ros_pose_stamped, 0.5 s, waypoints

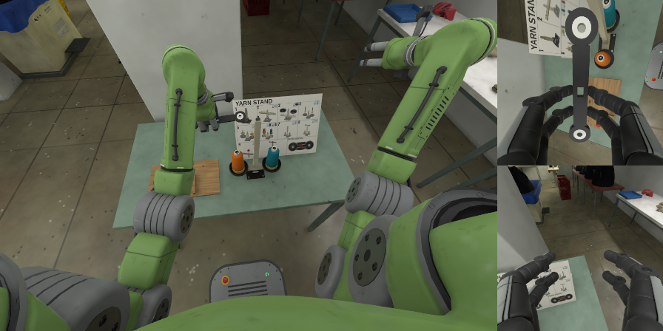R 622 -470 530, 83 -18 -53, -21 -98 1, 71, tips 19 -43 146, 18 44 146, -18 44 147, -18 -44 147. L 580 58 378, 35 -8 -93, -94 -2 -35, 16, tips 18 16 146, 18 -16 146, -18 -16 146, -18 16 146. Base. Camera 102 -10 838, 53 -6 -85, -12 -99 0
right_pose: {position: {x: 0.6222, y: -0.4698, z: 0.5299}, orientation: {x: 0.869, y: -0.092, z: 0.484, w: 0.054}}
right_gripper: {position: 0.0710}
right_thumb: {thumb_x: 0.0186, thumb_y: -0.0434, thumb_z: 0.1464}
right_index: {index_x: 0.0184, index_y: 0.0436, index_z: 0.1463}
right_middle: {middle_x: -0.0184, middle_y: 0.0437, middle_z: 0.1465}
right_ring: {ring_x: -0.0184, ring_y: -0.0436, ring_z: 0.1467}
left_pose: {position: {x: 0.5798, y: 0.0579, z: 0.3778}, orientation: {x: -0.699, y: 0.692, z: -0.156, w: 0.098}}
left_gripper: {position: 0.0159}
left_thumb: {thumb_x: 0.0180, thumb_y: 0.0160, thumb_z: 0.1461}
left_index: {index_x: 0.0184, index_y: -0.0159, index_z: 0.1463}
left_middle: {middle_x: -0.0184, middle_y: -0.0155, middle_z: 0.1461}
left_ring: {ring_x: -0.0184, ring_y: 0.0165, ring_z: 0.1459}
base: {forward: 0.0000, left: 0.0000, turn_left: 0.000}

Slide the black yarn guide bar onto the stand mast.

right_pose: {position: {x: 0.6225, y: -0.4704, z: 0.5296}, orientation: {x: 0.869, y: -0.091, z: 0.484, w: 0.054}}
right_gripper: {position: 0.0711}
right_thumb: {thumb_x: 0.0186, thumb_y: -0.0433, thumb_z: 0.1463}
right_index: {index_x: 0.0184, index_y: 0.0439, index_z: 0.1463}
right_middle: {middle_x: -0.0184, middle_y: 0.0440, middle_z: 0.1466}
right_ring: {ring_x: -0.0184, ring_y: -0.0439, ring_z: 0.1467}
left_pose: {position: {x: 0.5832, y: -0.0558, z: 0.4119}, orientation: {x: -0.702, y: 0.710, z: -0.056, w: 0.021}}
left_gripper: {position: 0.0014}
left_thumb: {thumb_x: 0.0180, thumb_y: -0.0019, thumb_z: 0.1381}
left_index: {index_x: 0.0184, index_y: 0.0110, index_z: 0.1333}
left_middle: {middle_x: -0.0184, middle_y: 0.0104, middle_z: 0.1340}
left_ring: {ring_x: -0.0184, ring_y: -0.0085, ring_z: 0.1339}
base: {forward: 0.0001, left: 0.0001, turn_left: 0.000}
